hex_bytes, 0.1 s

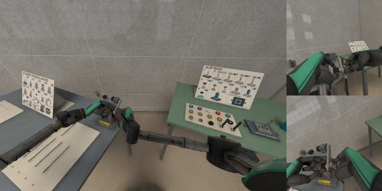R -145 438 383, -77 49 40, 46 1 89, 2, tips 17 33 124, 16 56 126, 7 45 62, -10 43 56, -22 42 51. L -188 432 397, 78 61 17, -30 59 -75, 4, tips 17 -34 124, 16 -62 125, 7 -45 63, -10 -43 56, -22 -42 51. Base. Head -12 34. Camera 1374, 1 62 79, 100 -1 0

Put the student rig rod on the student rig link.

7F87FF7F0800800800FFF8008008008008008008008008008008008008008008007F68047F5800800800FFF800800800800800800800800800800800800800800800800800800800800
